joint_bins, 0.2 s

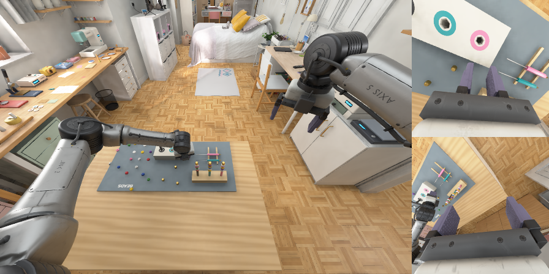R joints 112 5 -98 54 -69 98 -131, 624 -13 431, 0 0 -100, 0 -100 0, 94. L joints 83 56 -107 103 64 -70 -79, 522 358 79, 19 19 -96, 72 -69 1, 28. Torso joints 374. Base. Camera 226 41 701, 56 35 -75, 53 -85 0

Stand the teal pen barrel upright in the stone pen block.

128 128 128 128 128 128 128 255 125 119 135 115 147 124 143 77 128 128 128 128
